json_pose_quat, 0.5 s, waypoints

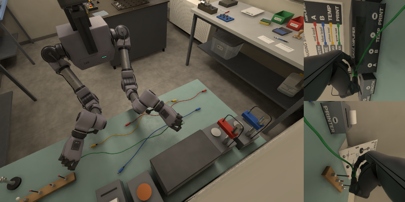R 641 -324 126, -1 -78 -62, 98 -13 15, 5, tips 15 32 108, 22 60 109, 5 45 63, -12 43 55, -28 40 50. L 729 250 126, 32 73 -61, -95 28 -15, 5, tips 15 -32 108, 22 -59 110, 5 -45 63, -12 -43 56, -28 -40 51. Base. Camera 1012 -42 815, -56 26 -78, 48 88 -5
{"right": {"position": [0.641, -0.324, 0.126], "rotation": [0.335, 0.698, 0.568, -0.278], "gripper": 0.005, "thumb": [0.015, 0.032, 0.108], "index": [0.022, 0.060, 0.109], "middle": [0.005, 0.045, 0.063], "ring": [-0.012, 0.043, 0.055], "little": [-0.028, 0.040, 0.050]}, "left": {"position": [0.729, 0.250, 0.126], "rotation": [0.392, -0.563, 0.698, 0.205], "gripper": 0.005, "thumb": [0.015, -0.032, 0.108], "index": [0.022, -0.059, 0.110], "middle": [0.005, -0.045, 0.063], "ring": [-0.012, -0.043, 0.056], "little": [-0.028, -0.040, 0.051]}, "base": [0.000, 0.000, 0.000]}

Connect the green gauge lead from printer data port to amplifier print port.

{"right": {"position": [0.681, -0.295, 0.116], "rotation": [0.392, 0.531, 0.728, -0.183], "gripper": 0.000, "thumb": [0.018, 0.050, 0.100], "index": [0.021, 0.043, 0.098], "middle": [0.005, 0.044, 0.063], "ring": [-0.012, 0.042, 0.056], "little": [-0.027, 0.040, 0.051]}, "left": {"position": [0.744, 0.223, 0.117], "rotation": [0.423, -0.420, 0.793, 0.125], "gripper": 0.000, "thumb": [0.019, -0.050, 0.099], "index": [0.021, -0.042, 0.099], "ring": [-0.012, -0.042, 0.056], "little": [-0.027, -0.039, 0.051]}}
